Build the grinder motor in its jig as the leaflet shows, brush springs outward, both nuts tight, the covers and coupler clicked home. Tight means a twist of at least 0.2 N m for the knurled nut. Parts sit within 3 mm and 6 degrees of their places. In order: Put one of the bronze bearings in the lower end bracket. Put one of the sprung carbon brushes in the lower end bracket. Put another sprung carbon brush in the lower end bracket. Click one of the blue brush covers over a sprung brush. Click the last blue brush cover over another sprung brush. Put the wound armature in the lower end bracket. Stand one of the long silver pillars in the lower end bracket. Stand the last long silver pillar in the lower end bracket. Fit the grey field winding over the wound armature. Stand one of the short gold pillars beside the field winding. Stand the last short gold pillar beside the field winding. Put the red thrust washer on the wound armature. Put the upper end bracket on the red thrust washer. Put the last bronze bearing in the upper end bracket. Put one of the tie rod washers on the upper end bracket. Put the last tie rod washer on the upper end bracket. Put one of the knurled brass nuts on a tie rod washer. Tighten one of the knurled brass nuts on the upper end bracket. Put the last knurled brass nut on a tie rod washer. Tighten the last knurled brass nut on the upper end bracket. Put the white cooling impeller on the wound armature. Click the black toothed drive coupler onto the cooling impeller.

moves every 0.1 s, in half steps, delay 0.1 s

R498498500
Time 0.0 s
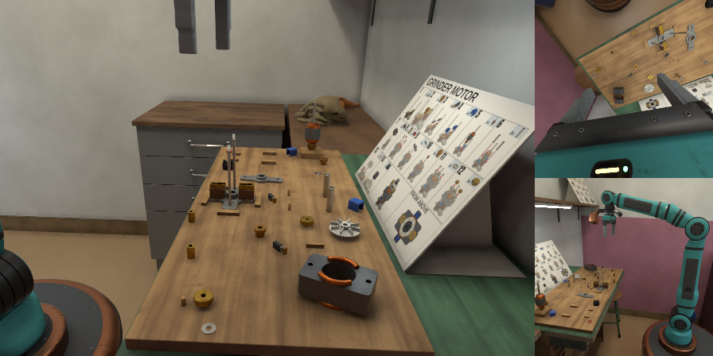C521 R481506384500600500525500597110

R498492500
R498482500
R505490503499498496500
R516514506498496490500
R530552511496492484500
R540584513495490479460
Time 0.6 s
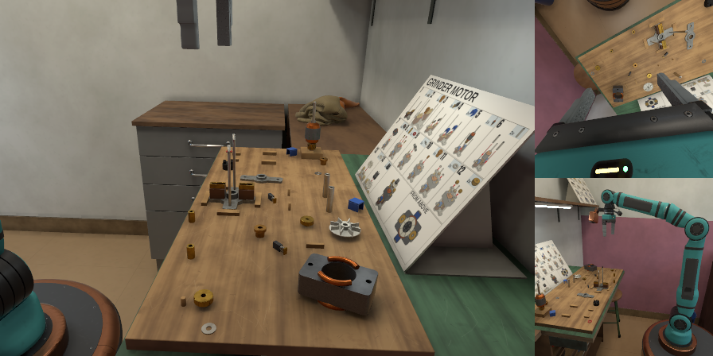C521 R482506385502600499523500597110

R546608515495488475460
R545618514495486472460
R541622514496486474460
R538624514497488474477
R535626511498490476500
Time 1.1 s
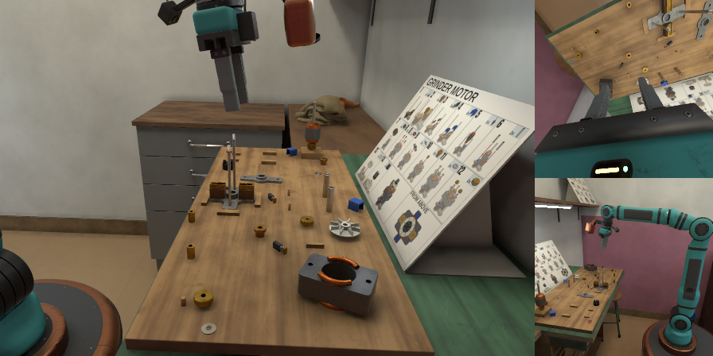C521 R492529388519598497514500599040

R531626510499490476500
R526626509499490478500
R520626508498490480500
R516616506498492482500
R510602504499494486500
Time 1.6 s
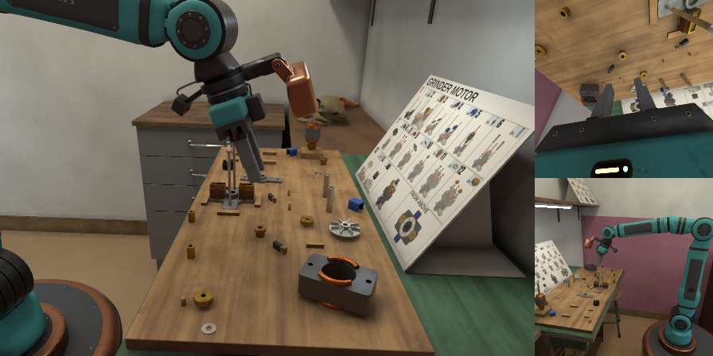C521 R500557390535594498506500600037

R504576502501496490500
R500554500500498494500
R498530500
hold
hold
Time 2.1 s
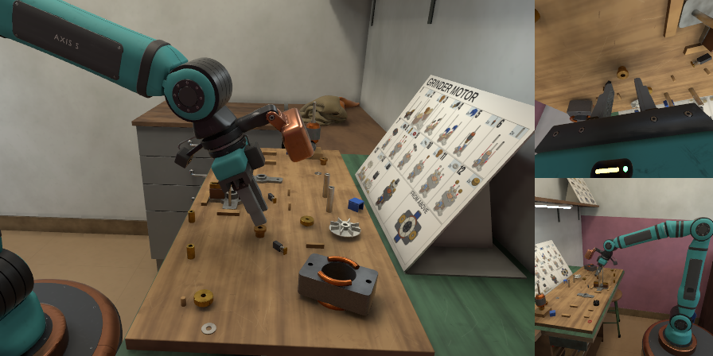C521 R501574391542591499503500600037

hold
hold
hold
hold
R498496500
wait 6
R496506502
R496512502
R496520502
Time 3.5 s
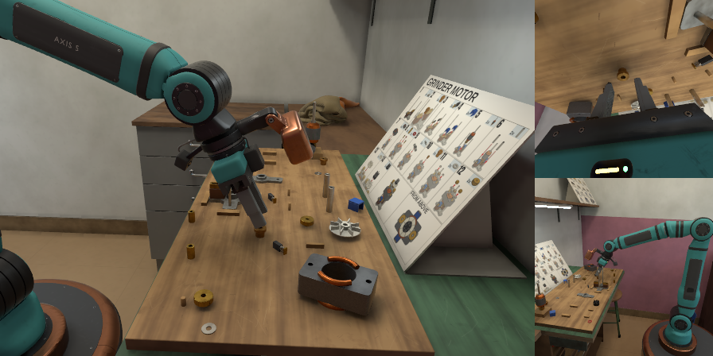C521 R501575391542591499503500600037

R498520500
R498516500
R498510500
R498506500
hold
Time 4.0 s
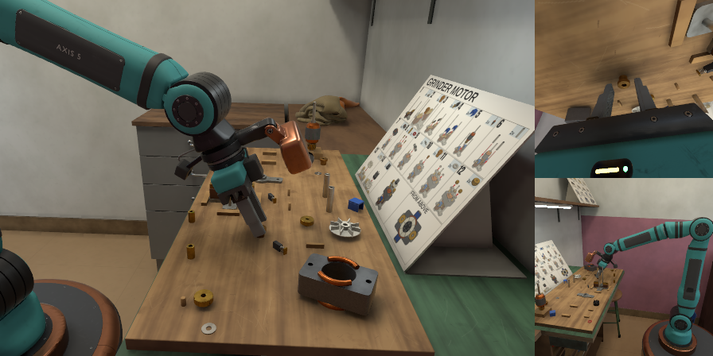C521 R501579391542591499503500600037

hold
R498498502500500500473
hold
hold
hold
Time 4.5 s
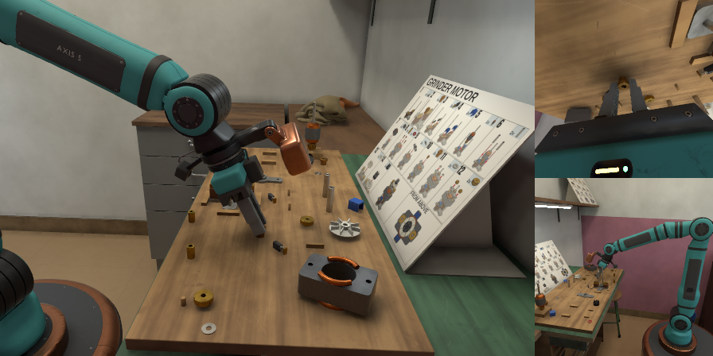C521 R501580391542591499503500600020

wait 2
R502482504
R507466511500500498500
R521446536499500494500
R532434563499500492500
R533426590499500490500
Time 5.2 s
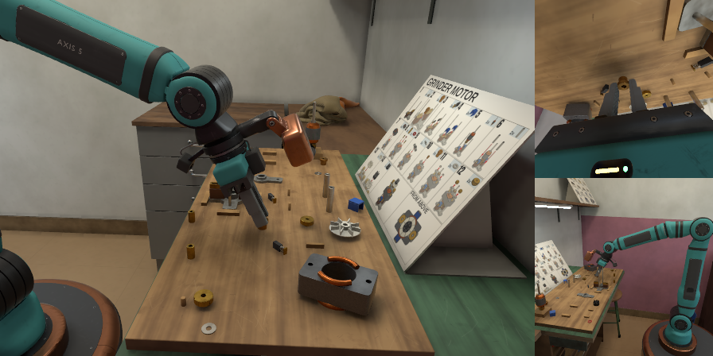C521 R502575393543590499504500600020

R526424603501498490500
R501426607501498488500
R475426602501498488500
R443430588502500486500
R420438573502500488500
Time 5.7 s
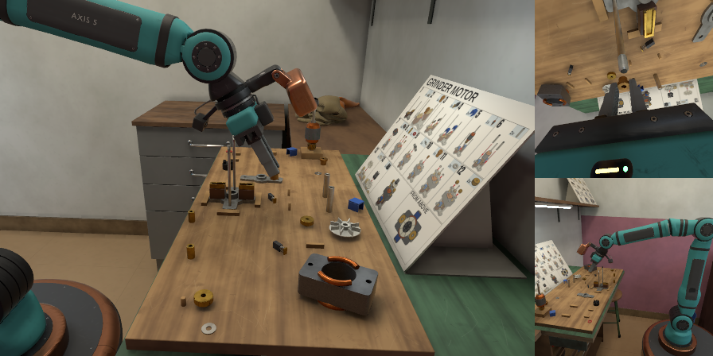C521 R506559414550587498503501600020

R409454551501500490500
R411470532501500492500
R429492516501500494500
R452514509
R475550504
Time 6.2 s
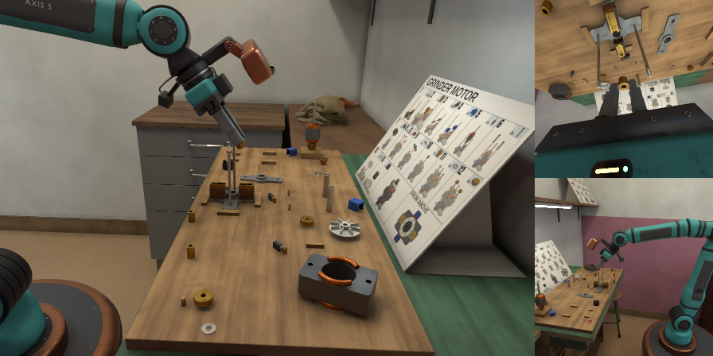C521 R488550426557582498503500600020

R490580501
R496592499
R496586499
R496564499
R496544499
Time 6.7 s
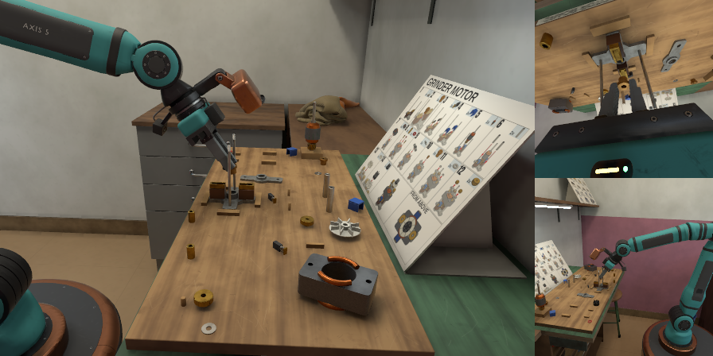C521 R485566426557582498503500600020

R498520500
hold
R498500500
hold
R498498500
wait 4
R498504500
R498508502500500498500
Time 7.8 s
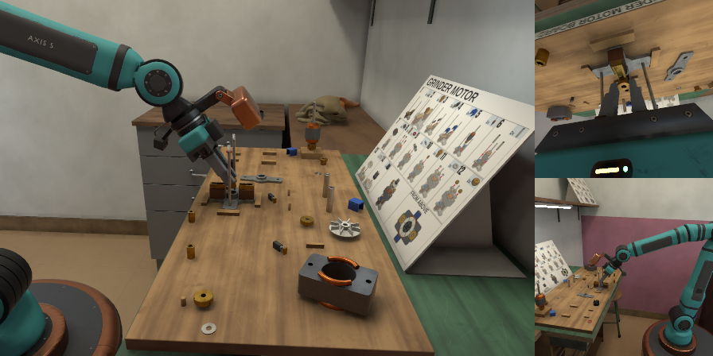C521 R485572426557582498503500600020

R498512502
R498510502
R498506500
R496504499
R494502499500500502500
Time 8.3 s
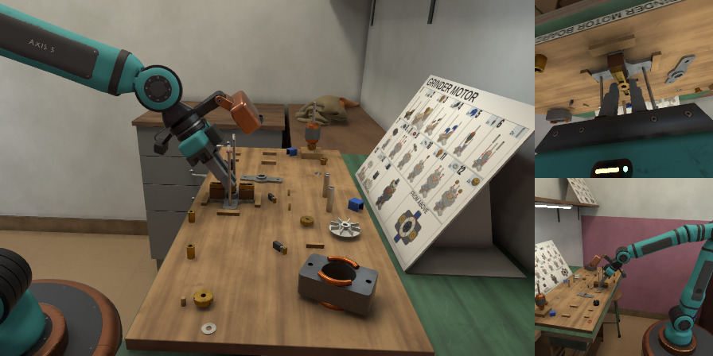C521 R485574426557582498503500600020

R494500499499500506500
R496500499500500514500
R500500500501500522500
R500502500501500524500
R502502500501498522500
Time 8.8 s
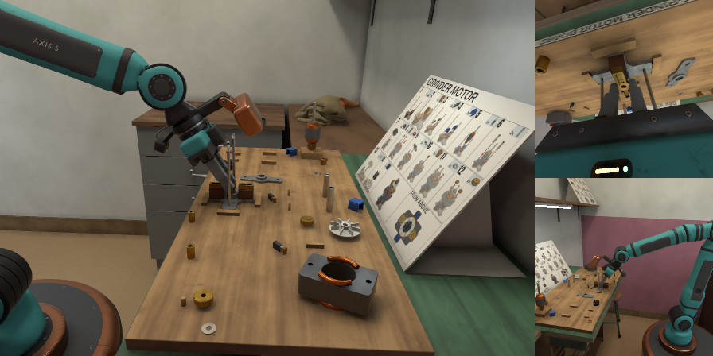C521 R484575426551586498503500600020

R502502500
R500504500499500506500
hold
hold
hold
